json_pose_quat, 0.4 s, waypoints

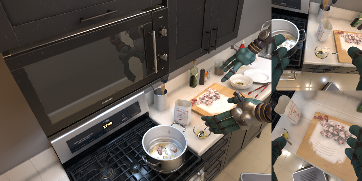R 537 -434 353, 59 -5 -80, -30 -94 -16, 173, tips 0 -102 232, 37 100 235, 0 100 235, -37 100 235. L 682 69 420, 50 -65 -57, -68 -70 20, 173, tips 0 104 232, 37 -98 235, 0 -98 235, -37 -98 235. Camera 944 901 1164, 18 -80 -57, -98 -14 -11
{"right": {"position": [0.537, -0.434, 0.353], "rotation": [0.030, -0.934, 0.172, -0.312], "gripper": 0.173, "thumb": [0.000, -0.102, 0.232], "index": [0.037, 0.100, 0.235], "middle": [0.000, 0.100, 0.235], "ring": [-0.037, 0.100, 0.235]}, "left": {"position": [0.682, 0.069, 0.420], "rotation": [0.255, 0.838, -0.290, 0.385], "gripper": 0.173, "thumb": [0.000, 0.104, 0.232], "index": [0.037, -0.098, 0.235], "middle": [0.000, -0.098, 0.235], "ring": [-0.037, -0.098, 0.235]}}

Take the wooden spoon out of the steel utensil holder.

{"right": {"position": [0.567, -0.459, 0.326], "rotation": [0.031, -0.917, 0.234, -0.321], "gripper": 0.163, "thumb": [0.000, -0.098, 0.232], "index": [0.037, 0.093, 0.235], "middle": [0.000, 0.093, 0.235], "ring": [-0.037, 0.093, 0.235]}, "left": {"position": [0.719, -0.004, 0.408], "rotation": [0.206, 0.857, -0.290, 0.372], "gripper": 0.159, "thumb": [0.000, 0.097, 0.232], "index": [0.037, -0.090, 0.235], "middle": [0.000, -0.090, 0.235], "ring": [-0.037, -0.090, 0.235]}}
